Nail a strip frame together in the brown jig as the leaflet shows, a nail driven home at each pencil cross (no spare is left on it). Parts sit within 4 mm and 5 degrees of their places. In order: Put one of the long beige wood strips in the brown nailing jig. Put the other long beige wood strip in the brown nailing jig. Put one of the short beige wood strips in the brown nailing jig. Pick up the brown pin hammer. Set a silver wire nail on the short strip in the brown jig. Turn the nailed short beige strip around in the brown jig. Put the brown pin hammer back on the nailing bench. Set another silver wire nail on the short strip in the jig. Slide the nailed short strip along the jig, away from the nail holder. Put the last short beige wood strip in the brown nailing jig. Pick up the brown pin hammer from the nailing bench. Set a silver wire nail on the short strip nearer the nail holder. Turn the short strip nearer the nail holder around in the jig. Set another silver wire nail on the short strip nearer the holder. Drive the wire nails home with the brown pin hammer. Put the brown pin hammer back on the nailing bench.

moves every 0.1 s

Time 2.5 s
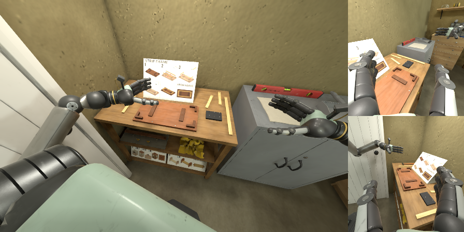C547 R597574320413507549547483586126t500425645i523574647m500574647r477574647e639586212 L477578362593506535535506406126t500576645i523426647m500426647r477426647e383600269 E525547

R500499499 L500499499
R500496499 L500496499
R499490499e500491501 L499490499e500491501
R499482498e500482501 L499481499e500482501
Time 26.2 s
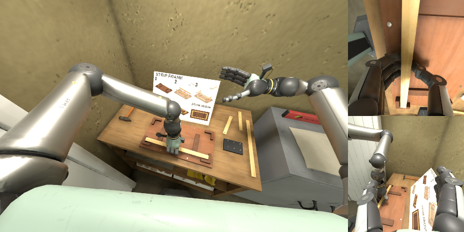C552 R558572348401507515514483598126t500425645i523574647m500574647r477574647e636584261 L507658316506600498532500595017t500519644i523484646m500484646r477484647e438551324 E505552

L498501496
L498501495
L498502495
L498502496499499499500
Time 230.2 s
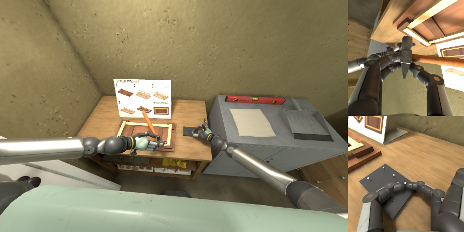C552 R544682365451546574580490559000t500490629i523602629m500506631r477602629e615614253 L481645324568559544443504582014t500514644i523482646m500482645r477447653e368566270 E505552

Rt500502499m500499499
Rt500502498m500495497r500498501
Rt500504496i500496503m500491494r500494505
Rt500506495i500493506m500488492r500494505
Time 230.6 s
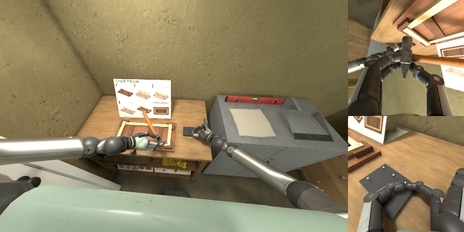C552 R544682365451546574580490559000t500491629i523602630m500505631r477600631e615614253 L481645324568559544443504582014t500514644i523482646m500482645r477447653e368566270 E505552

Rr500494505
Rt500507495i500494505r500494505
Ri500494505r500493505
Ri500494505r500493504
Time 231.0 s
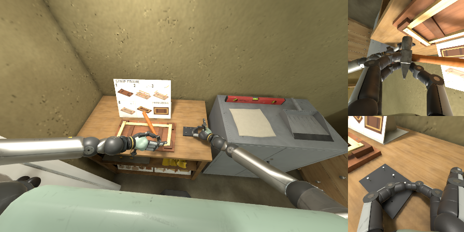C552 R544682365451546574580490559000t500491629i523594636m500504630r477593637e615614253 L481645324568559544443504582014t500514644i523482646m500482645r477447653e368566270 E505552

Rr500493504
Ri500503498r500507495
Ri500503498r500507495
Ri500503498r500507495
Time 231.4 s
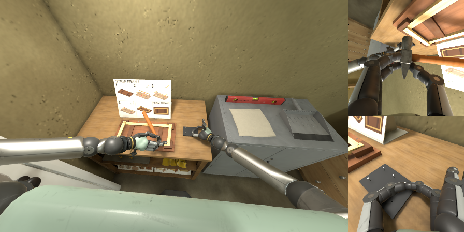C552 R544682365451546574580490559000t500491629i523592638m500504630r477594636e615614253 L481645324568559544443504582014t500514644i523482646m500482645r477447653e368566270 E505552

Ri500503498r500507494
Ri500503498r500507495
Rr500505496
Ri500503498r500503497
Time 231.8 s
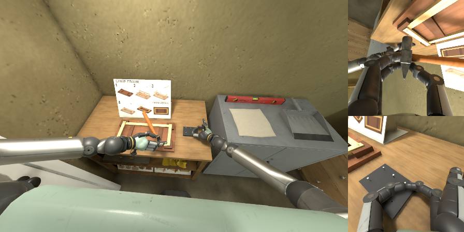C552 R544682365451546574580490559000t500491629i523595636m500504630r477602630e615614253 L481645324568559544443504582014t500514644i523482646m500482645r477447653e368566270 E505552

hold
hold
hold
R500496499
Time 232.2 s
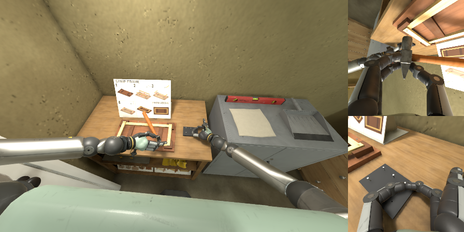C552 R544682365451546574580490559000t500491629i523595635m500504630r477602629e615614253 L481645324568559544443504582014t500514644i523482646m500482645r477447653e368566270 E505552

R500493499
R500489499e504494502
R501488499
R501486499
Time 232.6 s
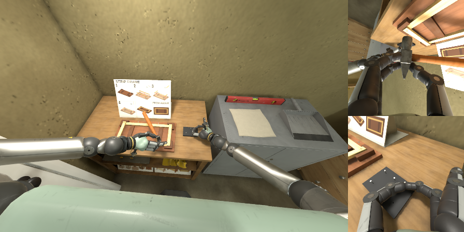C552 R544679365451546574580490559000t500491629i523595635m500504630r477603628e617613253 L481645324568559544443504582014t500514644i523482646m500482645r477447653e368566270 E505552

R501486499
R501490499
hold
R499499499
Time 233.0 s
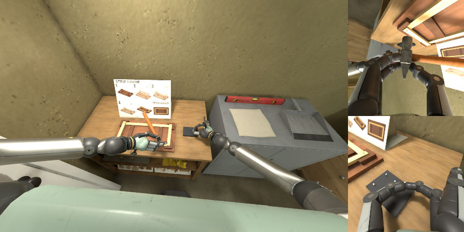C552 R544675365451546574580490559000t500491629i523595635m500504630r477603628e619612252 L481645324568559544443504582014t500514644i523482646m500482645r477447653e368566270 E505552

hold
hold
hold
R492495493500502501500
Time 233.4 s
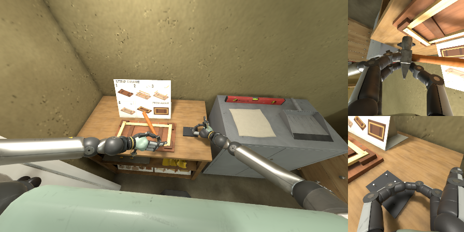C552 R544675365451546574580490559000t500491629i523595635m500504630r477603628e618612252 L481645324568559544443504582014t500514644i523482646m500482645r477447653e368566270 E505552

R483491485501504502500
R473490476501505503500
R468491470501506504500
R464493466501506504500e487515482
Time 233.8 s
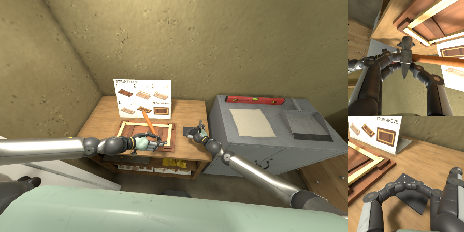C552 R532672354455543578585493552000t500491629i523595635m500504630r477603628e616616246 L481645324568559544443504582014t500514644i523482646m500482645r477447653e368566270 E505552

R464495465501506504500e484516482
R464496464501507504500e479518480
R465497464502507503500
R465498463503507503500
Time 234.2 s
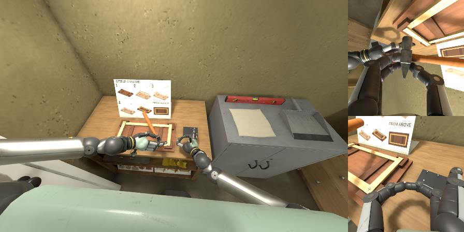C552 R517670339461540583590497544000t500491629i523595635m500504630r477603628e608623237 L481645324568559544443504582014t500514644i523482646m500482645r477447653e368566270 E505552

R466499464503507503500
R466501465503507503500
R468503467503507503500
R476504474503506503500e469511483
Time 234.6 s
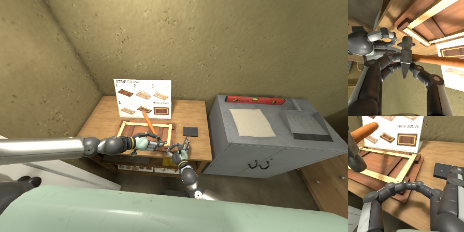C552 R503671325468535588594500535000t500491629i523595635m500504630r477603628e592631226 L481645324568559544443504582014t500514644i523482646m500482645r477447653e369566271 E505552

R484504482502505502500e478506490
R493502492
hold
R501499499
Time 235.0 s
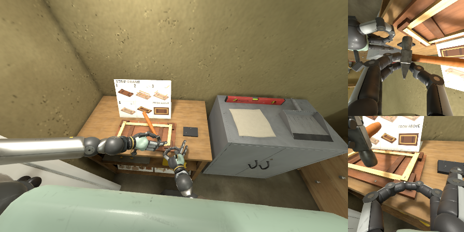C552 R500672322470533589595500532000t500491629i523595635m500504630r477603628e587632223 L482645324568559544443504582014t500514644i523482646m500482645r477447653e369566271 E505552

hold
R500499500
R498501506501500500500
R495502513
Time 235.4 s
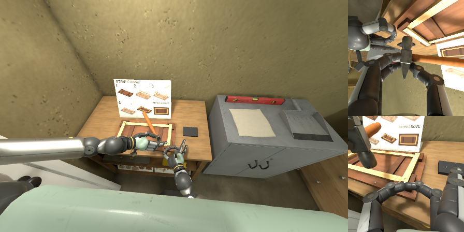C552 R499673324470533590595500532000t500491629i523595635m500504630r477603628e586633224 L481645324568559544443504582014t500514644i523482646m500482645r477447653e369566271 E505552

R494502517501500500500
R494501518502500501500
R495502515
R496503510501500500500
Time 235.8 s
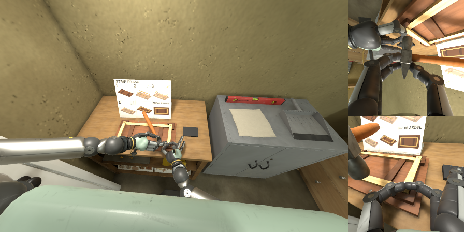C552 R496674331470531590595500531000t500491629i523595635m500504630r477603628e581634228 L481645324568559544443504582014t500514644i523482646m500482645r477447653e369566271 E505552

R498502505
hold
hold
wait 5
R502502498
